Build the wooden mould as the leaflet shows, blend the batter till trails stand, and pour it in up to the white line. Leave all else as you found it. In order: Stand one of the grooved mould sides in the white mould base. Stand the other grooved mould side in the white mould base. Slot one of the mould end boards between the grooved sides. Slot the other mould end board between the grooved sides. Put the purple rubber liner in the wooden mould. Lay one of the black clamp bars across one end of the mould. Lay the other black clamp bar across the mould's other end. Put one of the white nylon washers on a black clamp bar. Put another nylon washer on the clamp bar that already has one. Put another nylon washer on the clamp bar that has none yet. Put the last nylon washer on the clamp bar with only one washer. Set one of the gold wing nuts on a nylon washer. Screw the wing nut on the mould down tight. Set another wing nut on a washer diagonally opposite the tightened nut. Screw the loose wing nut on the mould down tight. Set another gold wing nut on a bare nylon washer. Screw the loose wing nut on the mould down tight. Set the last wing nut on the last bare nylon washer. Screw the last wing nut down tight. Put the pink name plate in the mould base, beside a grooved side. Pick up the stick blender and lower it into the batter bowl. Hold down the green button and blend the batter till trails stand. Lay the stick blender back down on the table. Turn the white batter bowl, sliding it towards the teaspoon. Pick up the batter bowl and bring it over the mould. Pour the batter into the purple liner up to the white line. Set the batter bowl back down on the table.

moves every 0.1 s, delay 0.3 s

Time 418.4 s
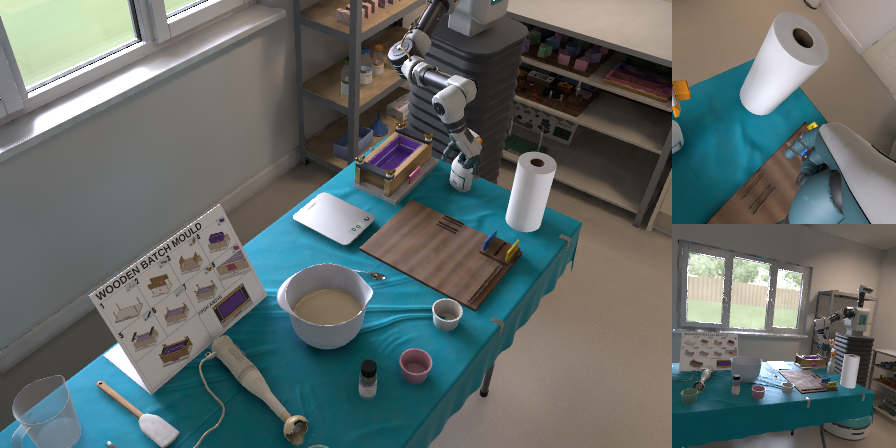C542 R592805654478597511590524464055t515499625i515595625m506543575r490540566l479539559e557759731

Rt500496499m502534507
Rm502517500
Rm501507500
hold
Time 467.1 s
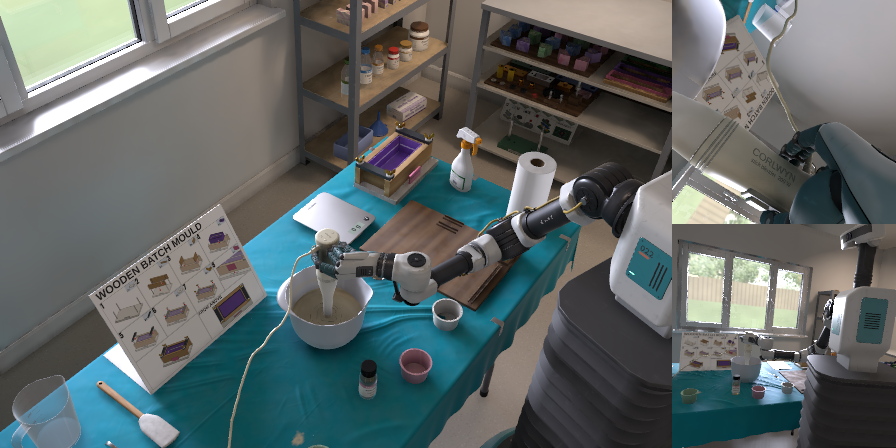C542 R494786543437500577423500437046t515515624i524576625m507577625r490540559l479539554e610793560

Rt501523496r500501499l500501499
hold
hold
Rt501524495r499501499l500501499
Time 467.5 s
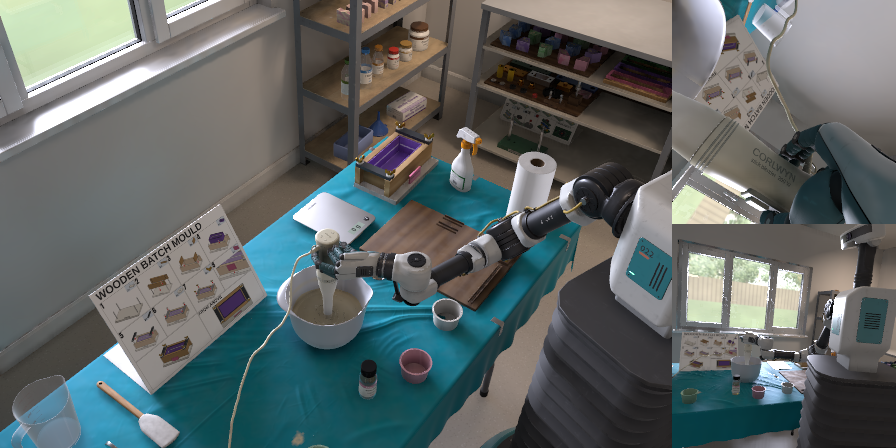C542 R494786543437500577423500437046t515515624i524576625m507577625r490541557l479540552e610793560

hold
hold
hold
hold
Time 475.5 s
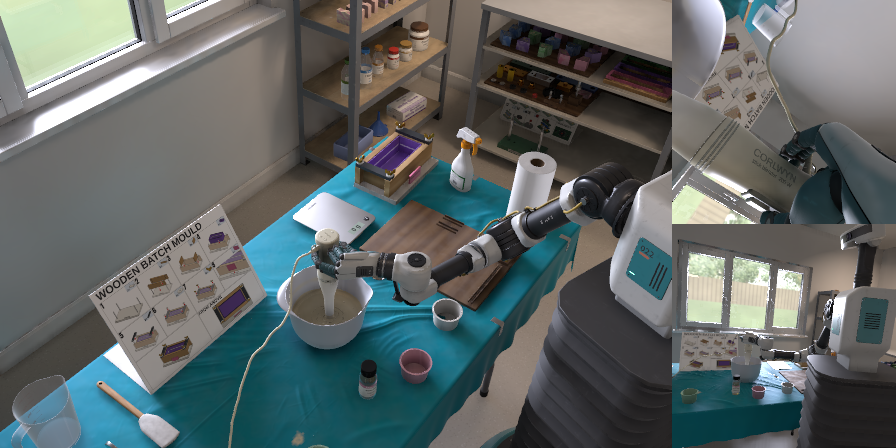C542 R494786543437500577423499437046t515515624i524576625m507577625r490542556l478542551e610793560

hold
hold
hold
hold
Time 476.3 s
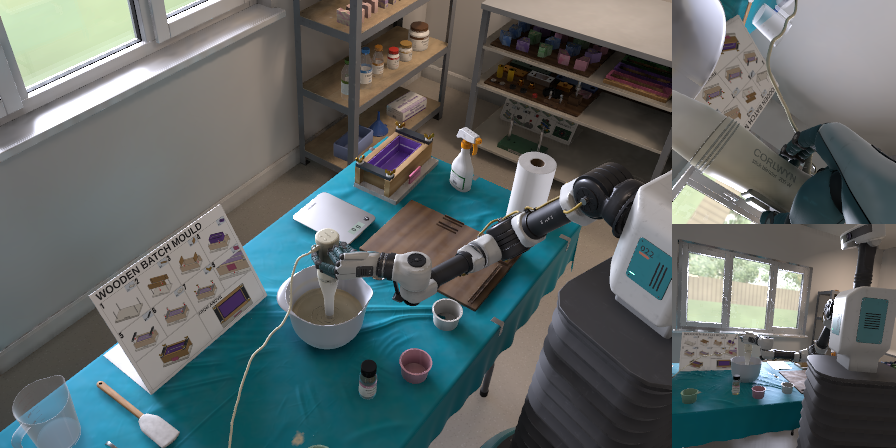C542 R494786543437500577423499437046t515515624i524576625m507577625r490542556l478542551e610793560

hold
hold
hold
hold
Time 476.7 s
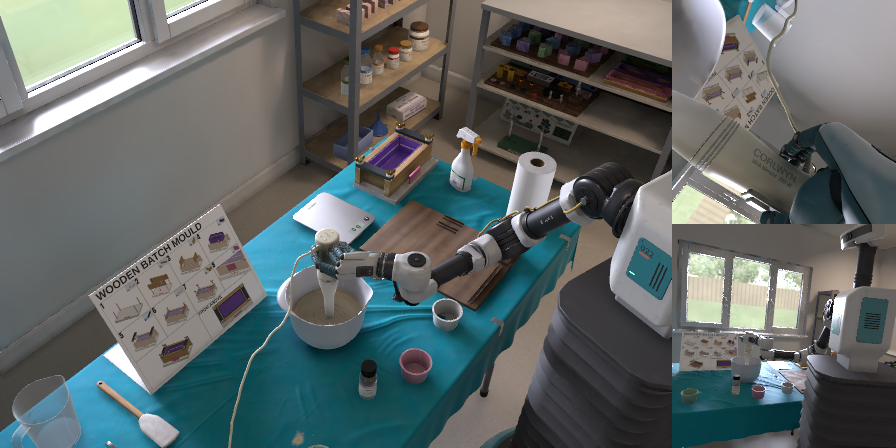C542 R494786543437500577423499437046t515515624i524576625m507577625r490542556l478542551e610793560

hold
hold
hold
hold
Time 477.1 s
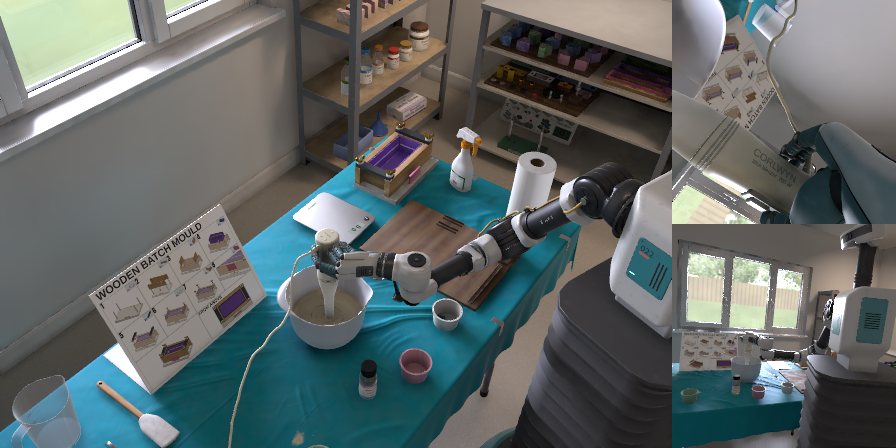C542 R494786543437500577423499437046t515515624i524576625m507577625r490542556l478542551e610793560

hold
hold
hold
hold
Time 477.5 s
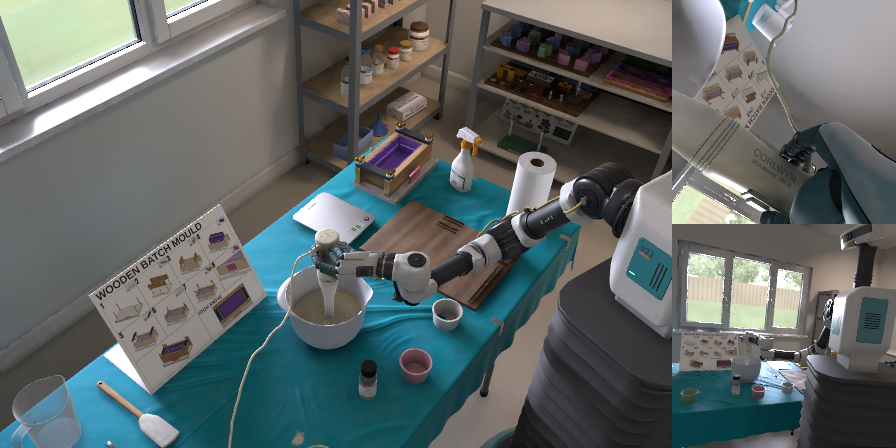C542 R494786543437500577423499437046t515515624i524576625m507577625r490542556l478542551e610793560

hold
hold
hold
hold
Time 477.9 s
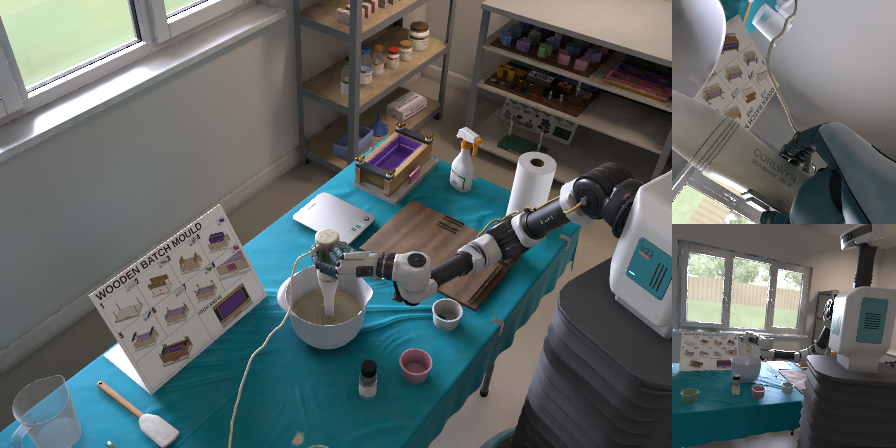C542 R494786543437500577423499437046t515515624i524576625m507577625r490542556l478542551e610793560

hold
hold
hold
hold
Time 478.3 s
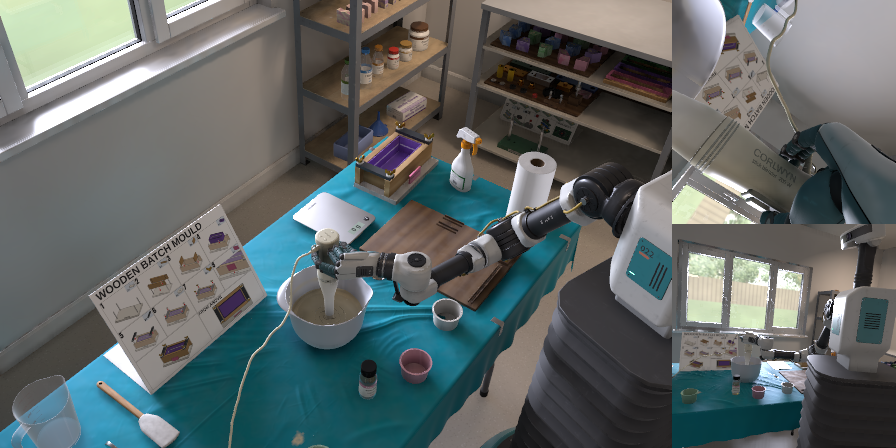C542 R494786543437500577423499437046t515515624i524576625m507577625r490542556l478542551e610793560

hold
hold
hold
Rt503524495r500501500
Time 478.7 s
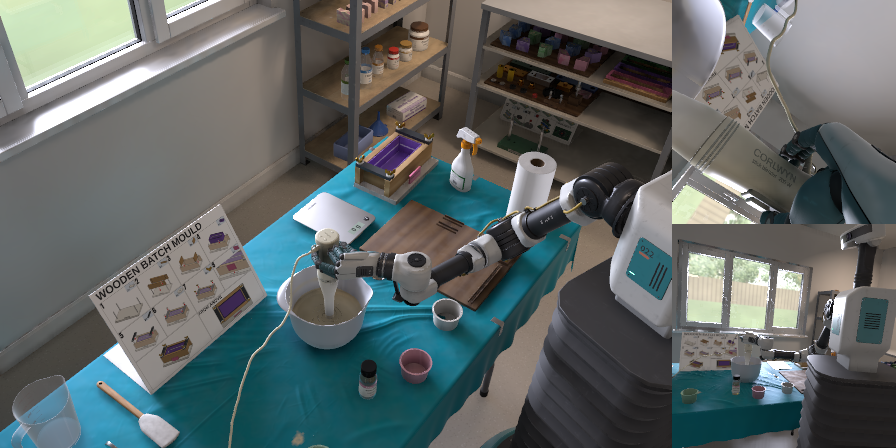C542 R494786543437500577423499437046t515515624i524576625m507577625r490542556l478542551e610793560

hold
hold
hold
hold
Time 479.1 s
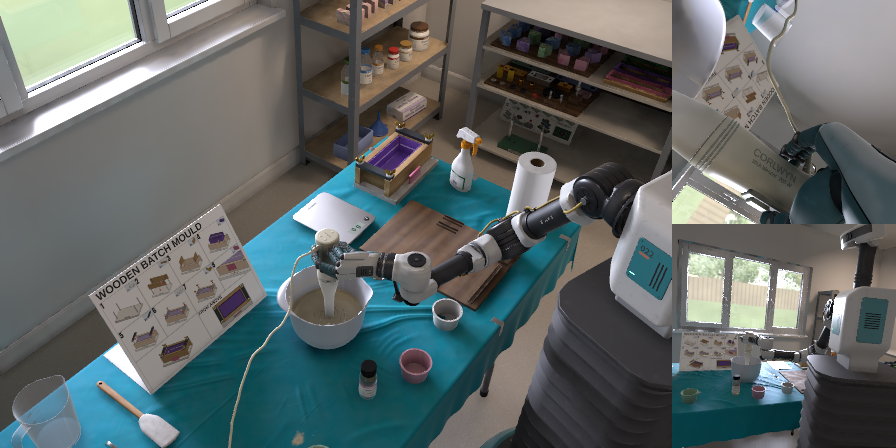C542 R494786543437500577423499437046t515515624i524576625m507577625r490542556l478542551e610793560

hold
hold
hold
hold
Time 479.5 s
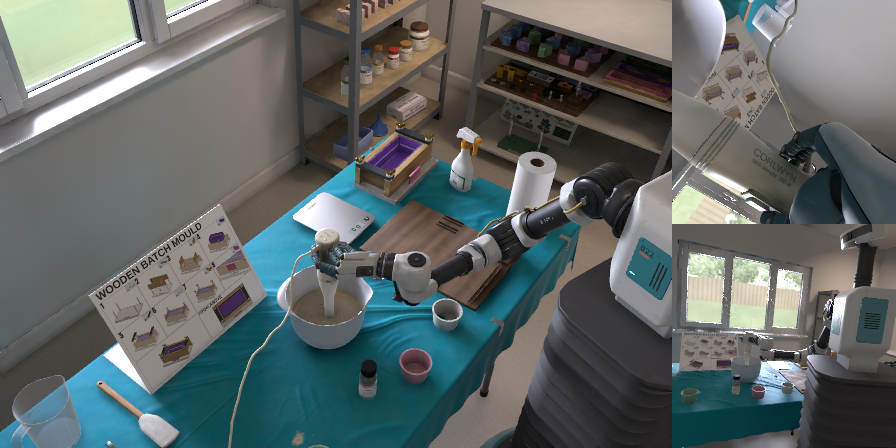C542 R494786543437500577423500437046t516515624i524576625m507577625r490543556l478542551e610793560

hold
hold
hold
hold
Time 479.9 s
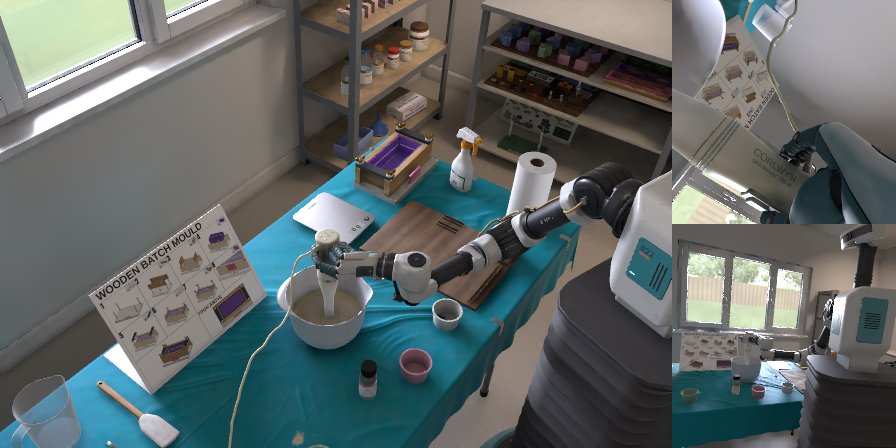C542 R494786543437500577423500437046t516515624i524576625m507577625r490543556l478542551e610793560

hold
hold
hold
hold
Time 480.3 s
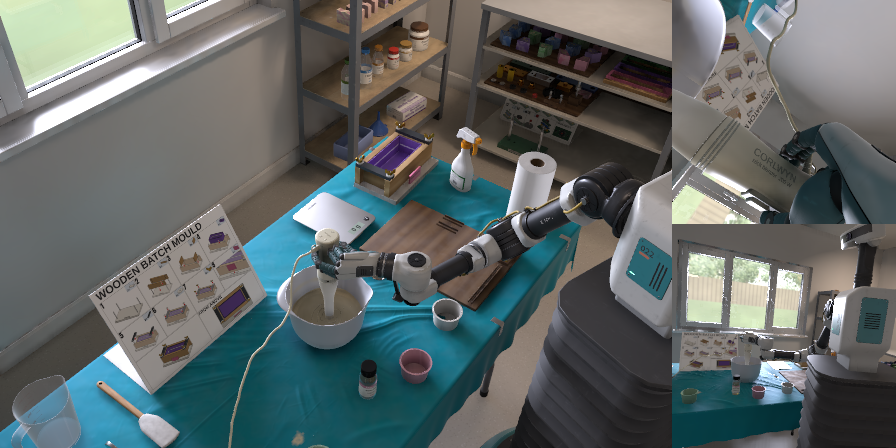C542 R494786543437500577423500437046t516515624i524576625m507577625r490543556l478542551e610793560

hold
Rt501524495
hold
hold
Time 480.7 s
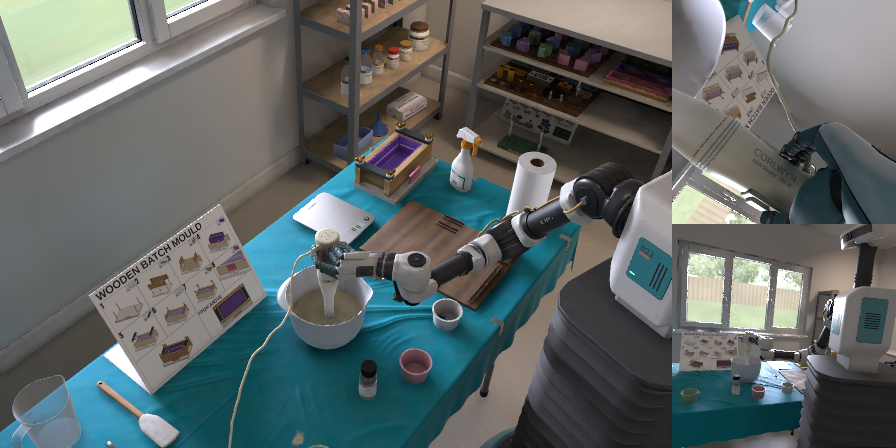C542 R494786543437500577423500437046t516515624i524576625m507577625r490543556l478542551e610793560

hold
hold
hold
hold
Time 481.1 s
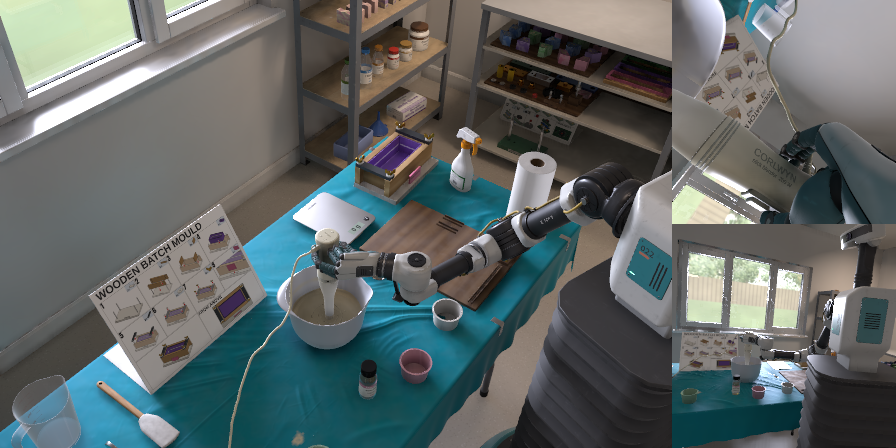C542 R494786543437500577423499437046t515515624i524576625m507577625r490543556l478542551e610793560

hold
hold
hold
hold
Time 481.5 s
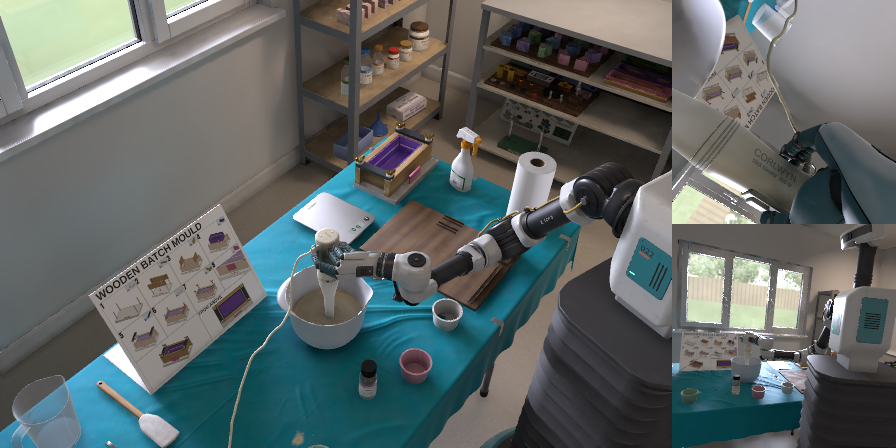C542 R494786543437500577423499437046t515515624i524576625m507577625r490543556l478542551e610793560

hold
hold
hold
hold
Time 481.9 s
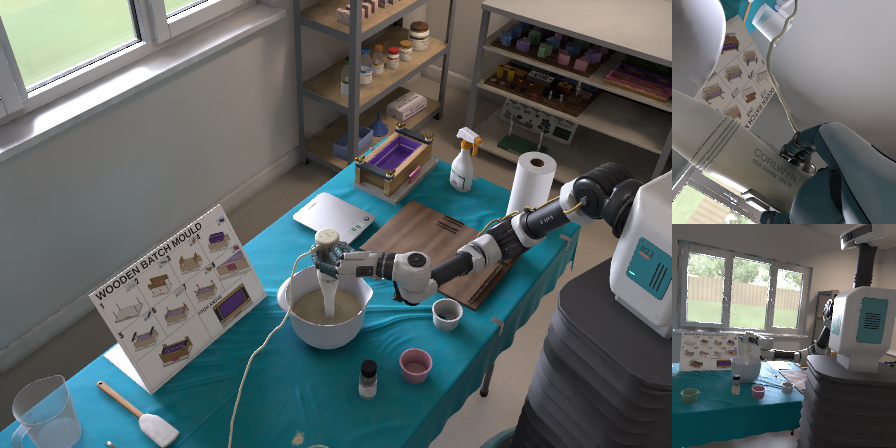C542 R494786543437500577423499437046t515515624i524576625m507577625r490543556l478542551e610793560

hold
hold
hold
hold
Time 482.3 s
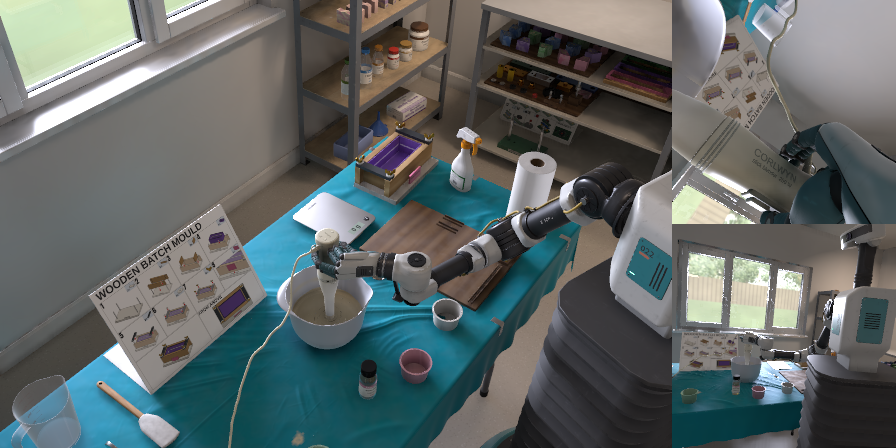C542 R494786543437500577423499437046t515515624i524576625m507577625r490543556l478542551e610793560

hold
hold
hold
hold
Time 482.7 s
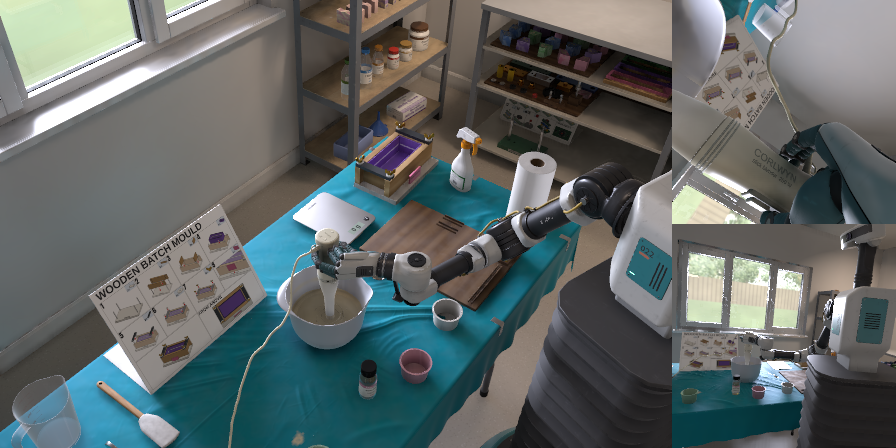C542 R494786543437500577423499437046t515515624i524576625m507577625r490543556l478542551e610793560

hold
hold
hold
hold
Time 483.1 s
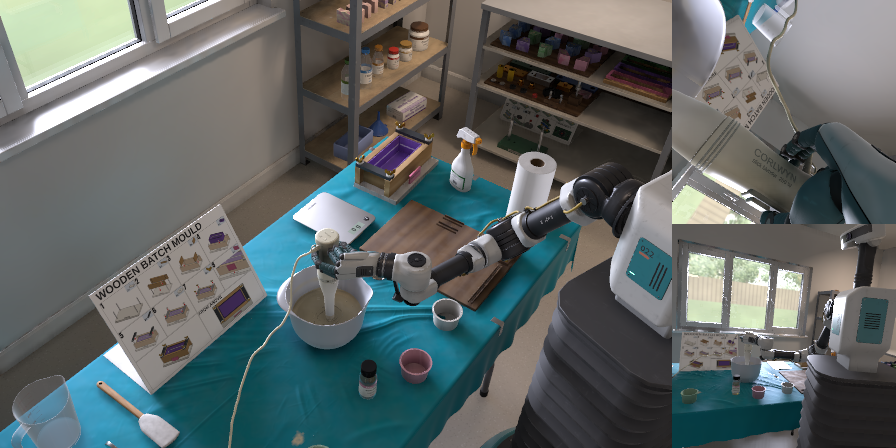C542 R494786543437500577423499437046t515515624i524576625m507577625r490543556l478542551e610793560

hold
hold
hold
hold
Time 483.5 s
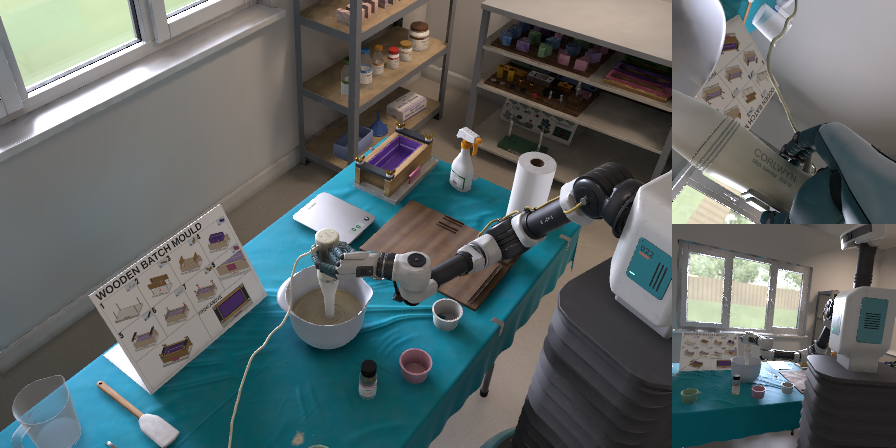C542 R494786543437500577423499437046t515515624i524576625m507577625r490543556l478542551e610793560

hold
hold
hold
hold
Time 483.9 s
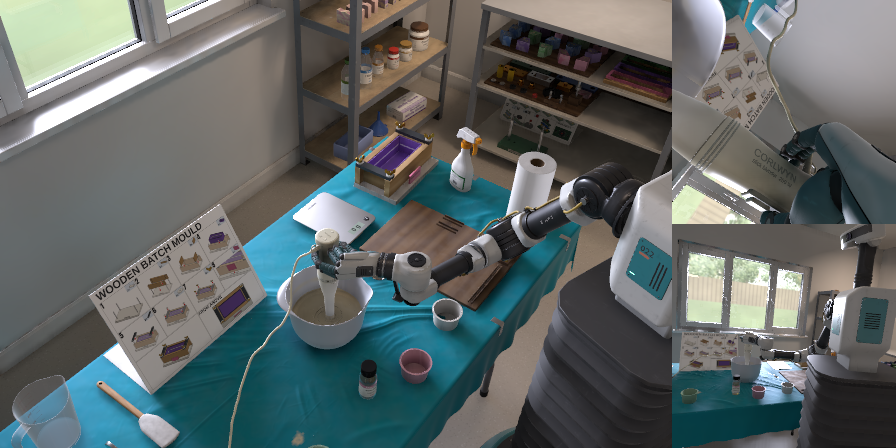C542 R494786543437500577423499437046t515515624i524576625m507577625r490543556l478542551e610793560

hold
hold
hold
hold
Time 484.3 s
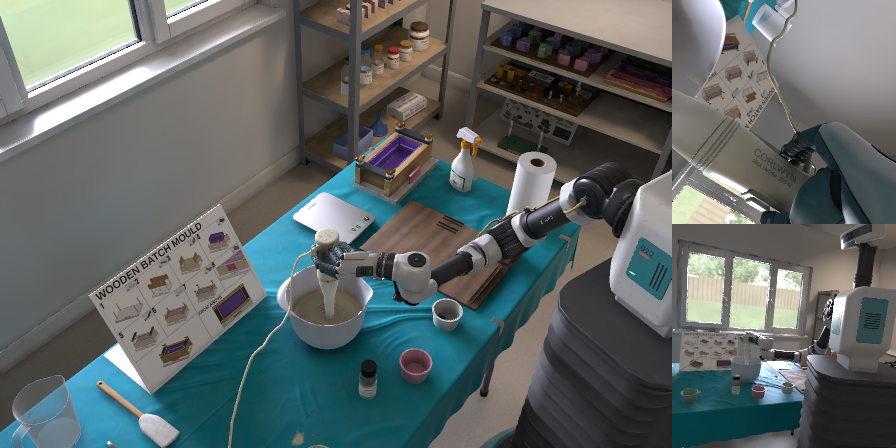C542 R494786543437500577423499437046t515515624i524576625m507577625r490543556l478542551e610793560

hold
hold
hold
hold
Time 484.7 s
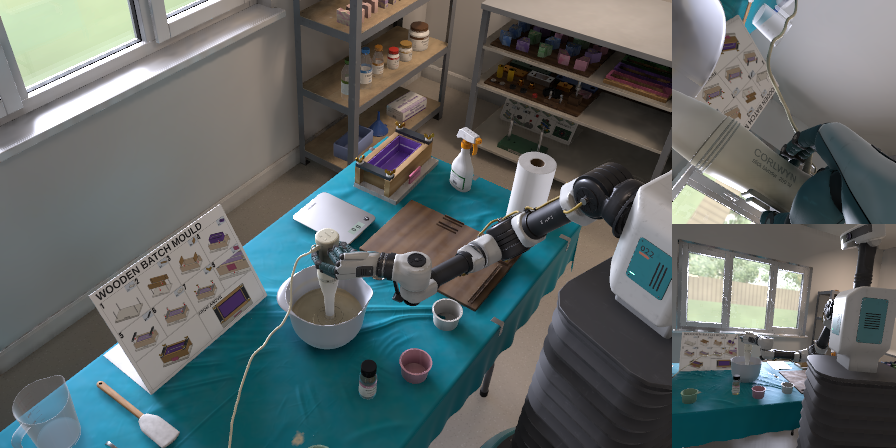C542 R494786543437500577423499437046t515515624i524576625m507577625r490543556l478542551e610793560

hold
hold
hold
hold
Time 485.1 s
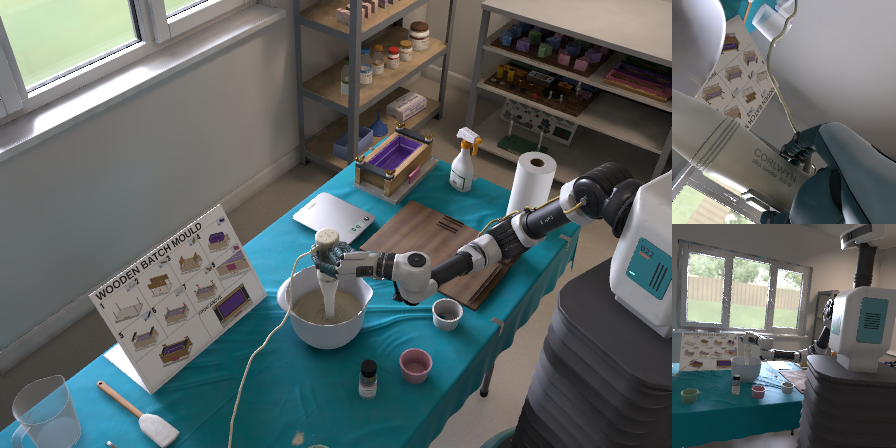C542 R494786543437500577423499437046t515515624i524576625m507577625r490543556l478542551e610793560

hold
hold
hold
hold
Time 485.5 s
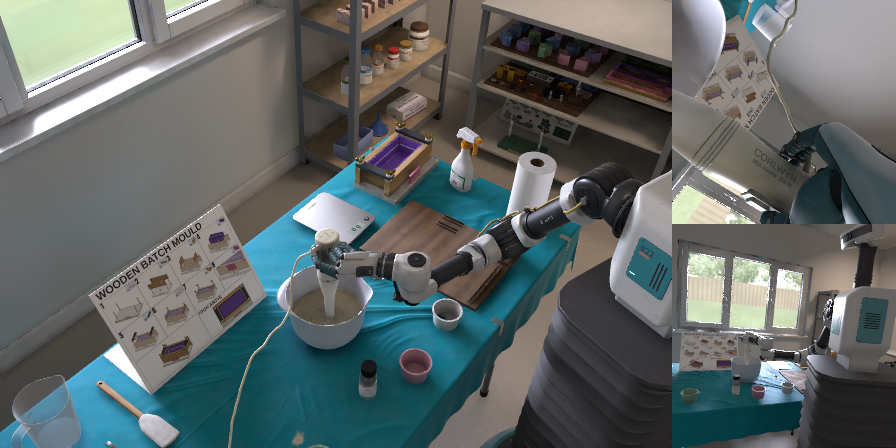C542 R494786543437500577423499437046t515515624i524576625m507577625r490543556l478542551e610793560

hold
hold
hold
hold
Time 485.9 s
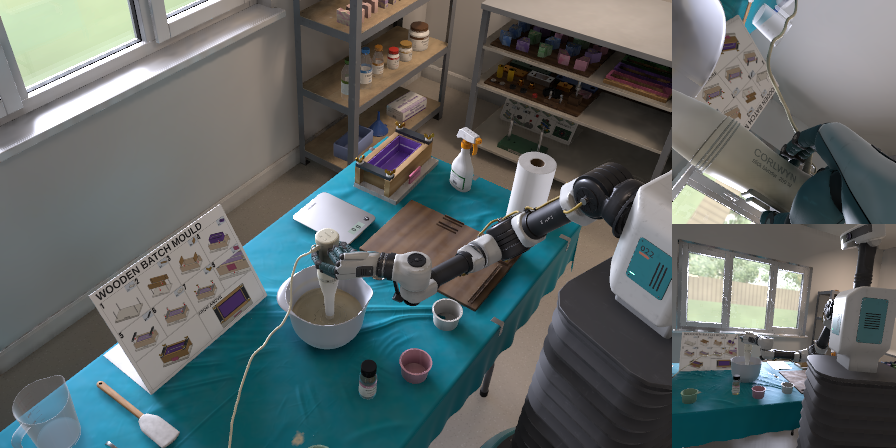C542 R494786543437500577423499437046t515515624i524576625m507577625r490543556l478542551e610793560

hold
hold
hold
hold
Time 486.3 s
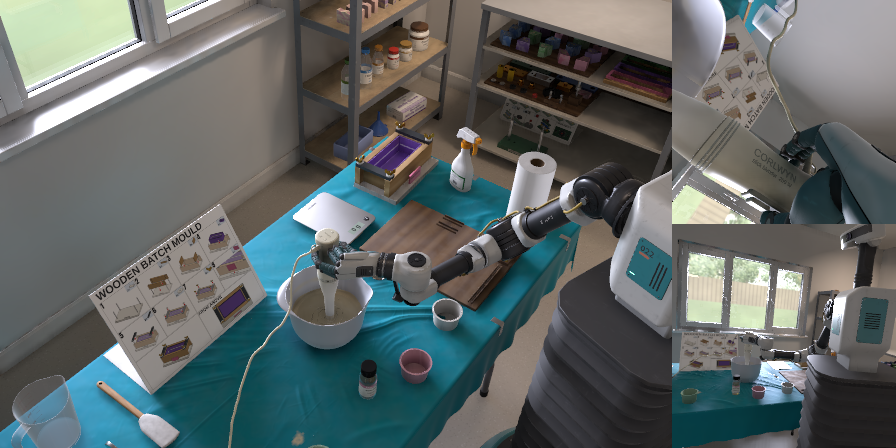C542 R494786543437500577423499437046t515515624i524576625m507577625r490543556l478542551e610793560

Rt503523495
hold
hold
hold
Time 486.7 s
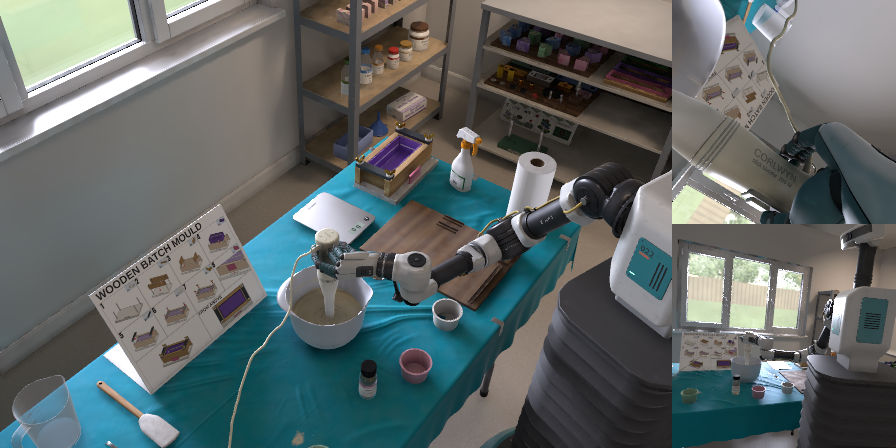C542 R494786543437500577423499437046t515515624i524576625m507577625r490543556l478542551e610793560

hold
hold
hold
hold
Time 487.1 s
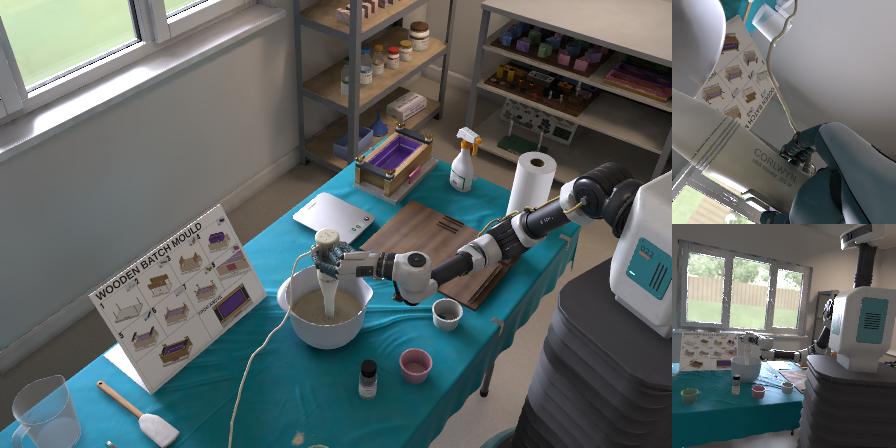C542 R494786543437500577423500437046t515515624i524576625m507577625r490543556l478542551e610793560

hold
hold
hold
hold
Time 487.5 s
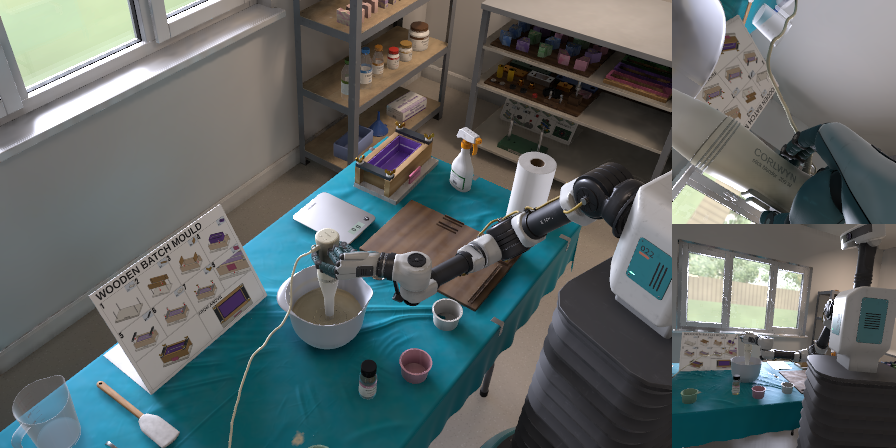C542 R494786543437500577423500437046t516515624i524576625m507577625r490543556l478542551e610793560

hold
hold
hold
hold
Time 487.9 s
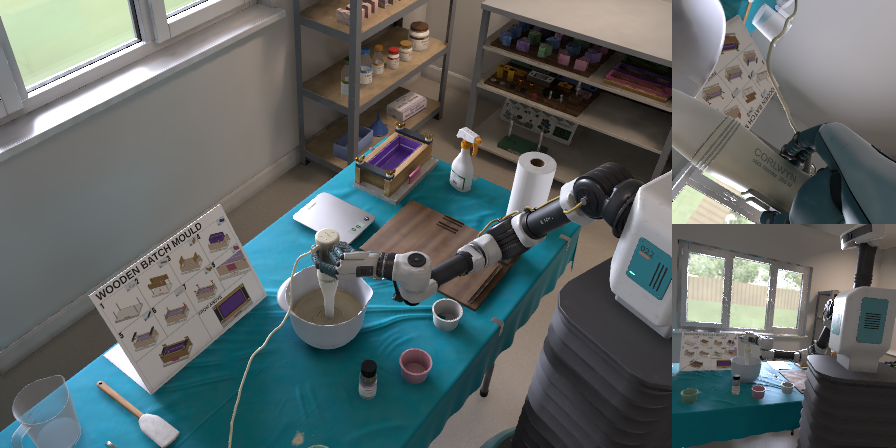C542 R494786543437500577423500437046t516515624i524576625m507577625r490543556l478542551e610793560

hold
hold
Rt501524495
hold
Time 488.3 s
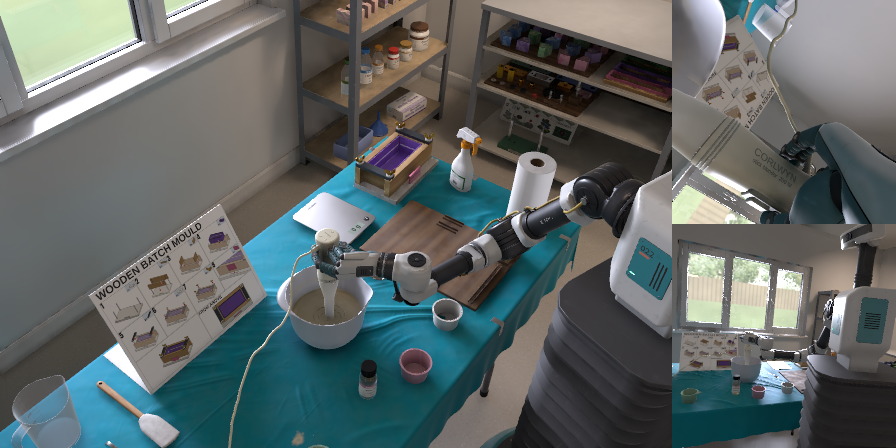C542 R494786543437500577423500437046t516515624i524576625m507577625r490543556l478542551e610793560

hold
hold
hold
hold
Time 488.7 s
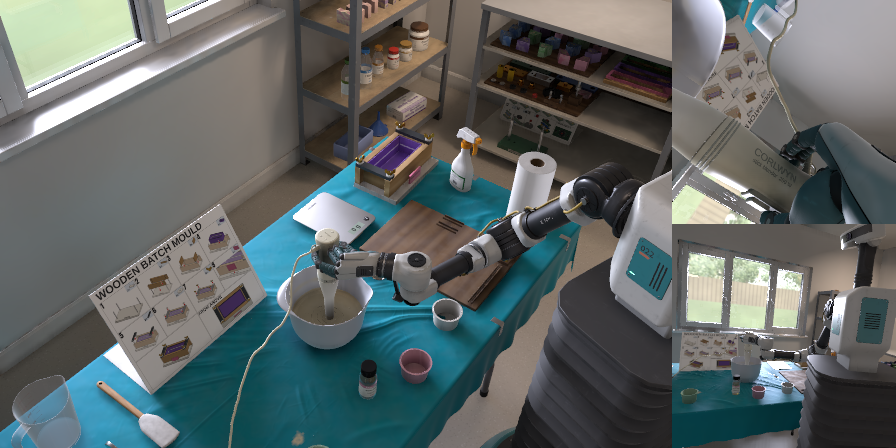C542 R494786543437500577423499437046t515515624i524576625m507577625r490543556l478542551e610793560

hold
hold
hold
hold
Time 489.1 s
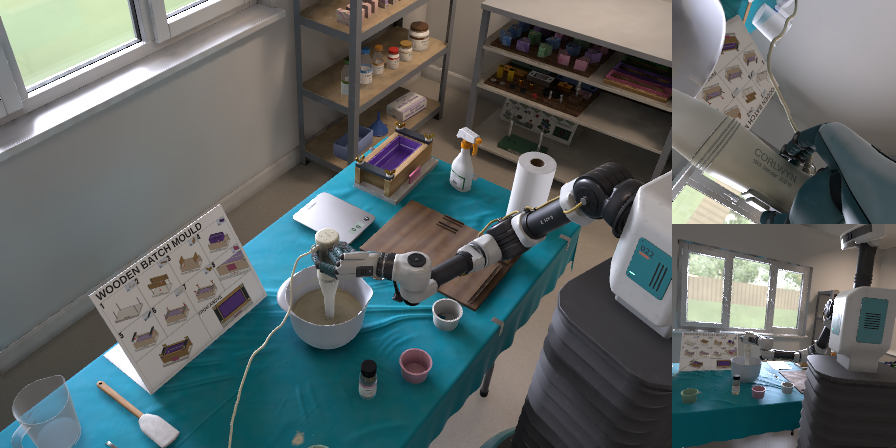C542 R494786543437500577423499437046t515515624i524576625m507577625r490543556l478542551e610793560

hold
hold
hold
hold
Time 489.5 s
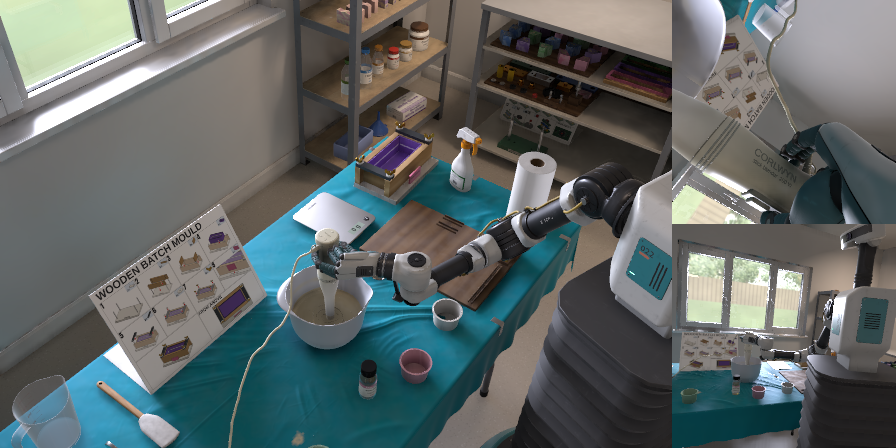C542 R494786543437500577423499437046t515515624i524576625m507577625r490543556l478542551e610793560

hold
hold
hold
hold
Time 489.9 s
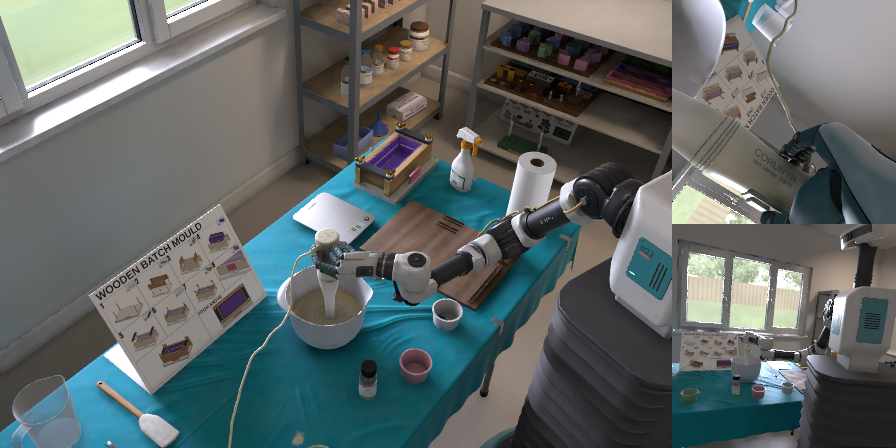C542 R494786543437500577423499437046t515515624i524576625m507577625r490543556l478542551e610793560

hold
hold
hold
hold
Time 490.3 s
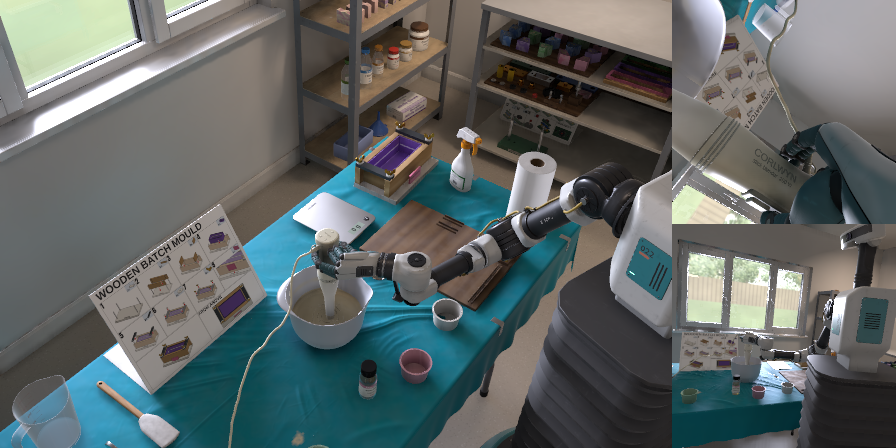C542 R494786543437500577423499437046t515515624i524576625m507577625r490543556l478542551e610793560

hold
hold
hold
hold
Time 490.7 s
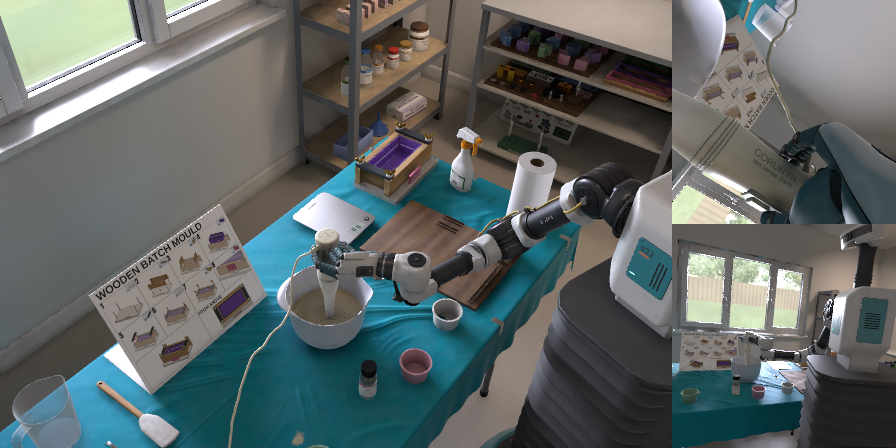C542 R494786543437500577423499437046t515515624i524576625m507577625r490543556l478542551e610793560

hold
hold
hold
hold
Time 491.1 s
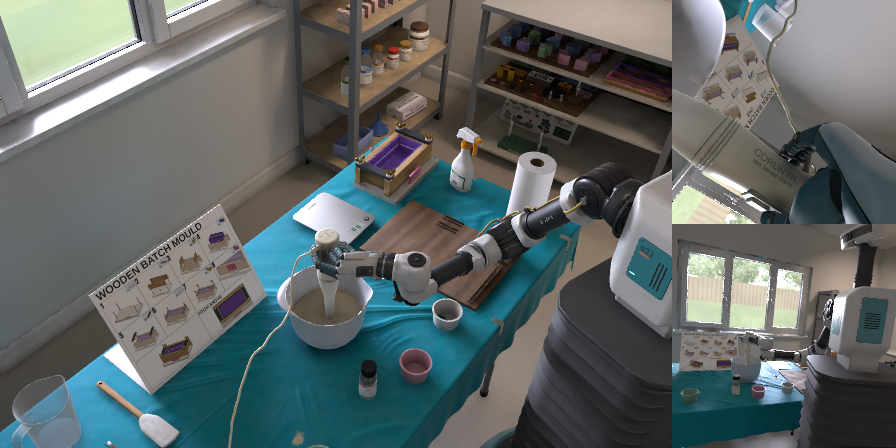C542 R494786543437500577423499437046t515515624i524576625m507577625r490543556l478542551e610793560

Rt502523496m499486496
hold
hold
hold
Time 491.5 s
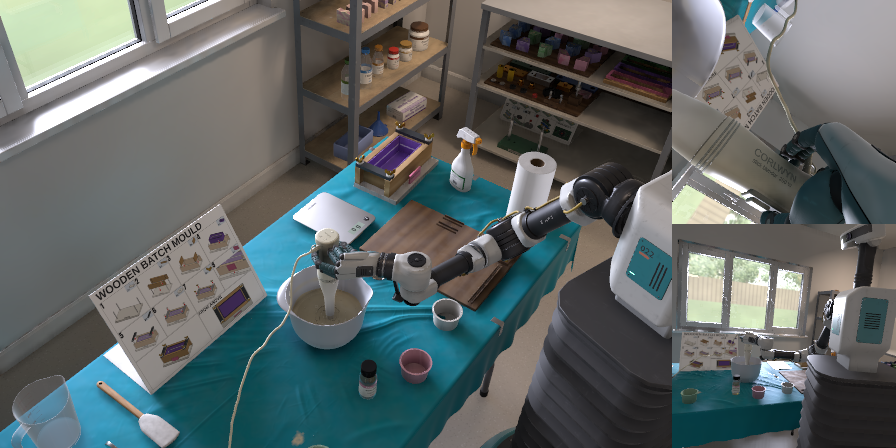C542 R494786543437500577423499437046t515515624i524576625m507577625r490543556l478542551e610793560

hold
hold
hold
hold
